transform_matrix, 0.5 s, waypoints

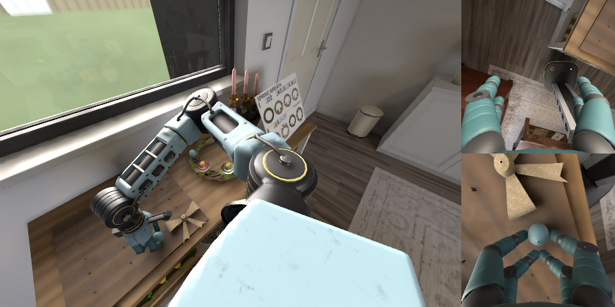R 379 -124 34, 0 0 -100, -69 72 0, 29, tips 18 -22 131, 19 23 131, -19 8 132, -19 -5 131. L 345 307 282, 0 0 -100, 0 -100 0, 112, tips 19 66 131, 19 -66 131, -19 -66 131, -19 66 131. Base. Head -67 45. Camera 85 -74 583, 27 -65 -71, -92 -39 0
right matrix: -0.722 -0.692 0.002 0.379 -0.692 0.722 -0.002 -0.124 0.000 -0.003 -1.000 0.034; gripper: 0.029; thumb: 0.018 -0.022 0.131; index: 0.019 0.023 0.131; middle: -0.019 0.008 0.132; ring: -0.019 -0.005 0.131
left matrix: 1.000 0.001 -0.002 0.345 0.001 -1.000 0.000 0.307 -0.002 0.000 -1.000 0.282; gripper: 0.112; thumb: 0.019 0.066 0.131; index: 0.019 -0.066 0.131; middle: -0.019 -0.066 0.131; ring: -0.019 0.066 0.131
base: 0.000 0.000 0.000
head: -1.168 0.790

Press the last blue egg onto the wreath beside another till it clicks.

right gripper: 0.009; thumb: 0.018 -0.005 0.125; index: 0.019 -0.002 0.121; middle: -0.019 -0.017 0.118; ring: -0.019 0.018 0.117
left matrix: 1.000 0.001 -0.002 0.346 0.001 -1.000 0.001 0.307 -0.002 -0.001 -1.000 0.282
